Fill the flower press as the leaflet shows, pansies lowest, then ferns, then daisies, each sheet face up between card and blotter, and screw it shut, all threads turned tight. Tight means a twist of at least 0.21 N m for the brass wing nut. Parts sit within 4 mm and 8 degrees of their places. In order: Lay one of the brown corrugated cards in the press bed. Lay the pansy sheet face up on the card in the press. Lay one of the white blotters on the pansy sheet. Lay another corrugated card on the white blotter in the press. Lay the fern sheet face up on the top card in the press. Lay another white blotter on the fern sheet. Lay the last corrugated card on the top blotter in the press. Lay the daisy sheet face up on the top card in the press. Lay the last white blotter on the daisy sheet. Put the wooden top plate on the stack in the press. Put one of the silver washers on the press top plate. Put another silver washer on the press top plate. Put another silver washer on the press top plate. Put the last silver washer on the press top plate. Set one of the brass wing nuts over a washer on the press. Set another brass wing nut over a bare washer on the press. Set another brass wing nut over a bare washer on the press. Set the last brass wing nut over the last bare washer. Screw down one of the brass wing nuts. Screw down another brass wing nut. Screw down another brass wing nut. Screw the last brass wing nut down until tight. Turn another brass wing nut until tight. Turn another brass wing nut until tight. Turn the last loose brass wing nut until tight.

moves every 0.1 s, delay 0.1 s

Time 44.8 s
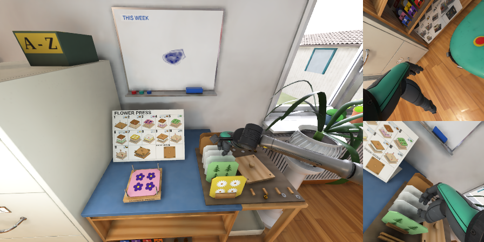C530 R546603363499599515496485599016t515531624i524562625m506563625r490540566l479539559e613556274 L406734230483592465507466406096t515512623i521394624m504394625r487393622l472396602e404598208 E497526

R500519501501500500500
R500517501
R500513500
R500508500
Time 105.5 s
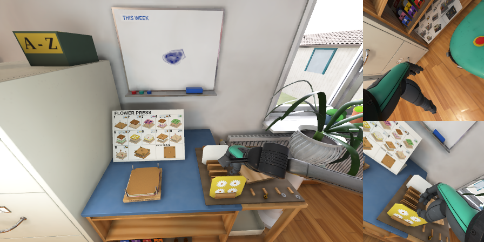C530 R547600336499599515496485599017t515531625i523563625m506563625r491540566l479539559e621554260 L406734230483592465507466406096t515512623i521394624m504394625r487393622l472396602e404599208 E497526

R500500500501500500500
hold
R500500500
hold
hold
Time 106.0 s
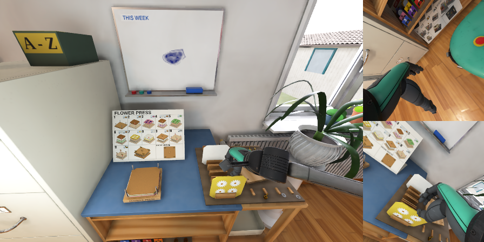C530 R547601336500599516496484599017t515531625i523563625m506563625r491540566l479539559e622554259 L406734230483592465507466406096t515512623i521394624m504394625r487393622l472396602e404598208 E497526

R501506498
R502513497499500500500
R502519497
R501520498
R500518499
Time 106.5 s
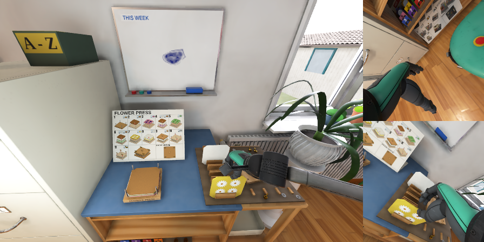C530 R548605335500599515496485599017t515531625i523563625m506563625r491540566l479539559e622555258 L407734230483592465507466406096t515512623i521394624m504394625r487393622l472396602e404598208 E497526

R500514499
R500508500
hold
R500500500
